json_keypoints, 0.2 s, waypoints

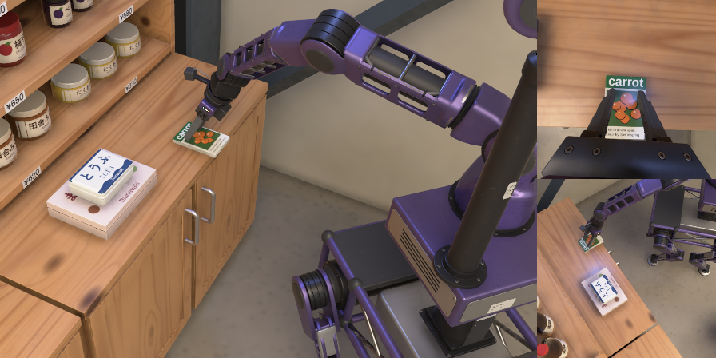R 628 385 26, 32 29 -90, 68 -74 0, 40. Camera -609 753 1097, 66 -31 -69, -35 -93 8
{"arm": {"points": [589.9, 350.6, 134.7, 607.8, 407.4, 26.3, 648.3, 363.2, 26.4]}}

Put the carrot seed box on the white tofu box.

{"arm": {"points": [572.1, 331.9, 127.4, 587.1, 387.1, 17.7, 627.3, 342.6, 17.2]}}
